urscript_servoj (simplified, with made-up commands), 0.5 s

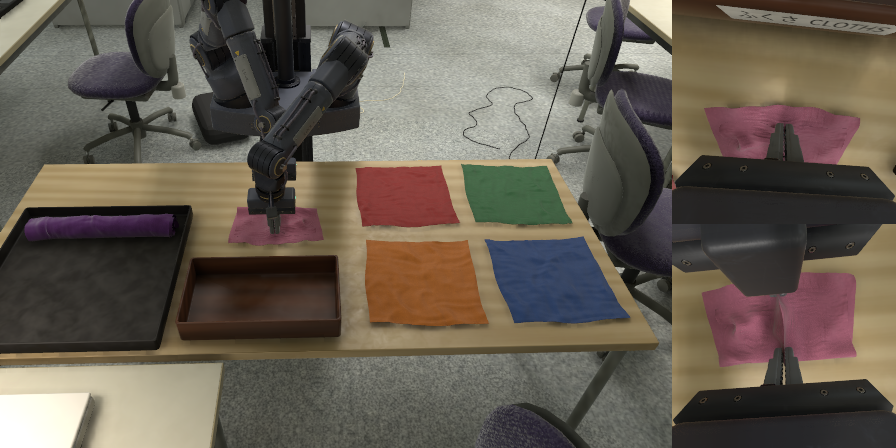R joints -34 57 -14 101 -40 21 62, 494 -17 33, 28 0 -96, 0 -100 0, 4. L joints -12 77 18 50 -37 71 -143, 589 -16 33, -9 0 -100, 0 -100 0, 2. Torso joints 472. Base. Camera 1567 88 927, -74 4 -67, 4 100 1
right: servoj([-0.5954, 0.9907, -0.2404, 1.7634, -0.7020, 0.3724, 1.0777])
right: rq_move(247)
left: servoj([-0.2150, 1.3434, 0.3170, 0.8708, -0.6499, 1.2410, -2.4952])
left: rq_move(251)
set_torso([0.472])
set_base([0.000, 0.000, 0.0000])

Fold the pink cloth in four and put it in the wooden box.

right: servoj([-0.5928, 0.9553, -0.2235, 1.7667, -0.6917, 0.4077, 1.0582])
right: rq_move(242)
left: servoj([-0.2223, 1.3660, 0.3337, 0.7786, -0.6193, 1.3523, -2.5388])
left: rq_move(254)
set_base([0.000, 0.000, 0.0001])
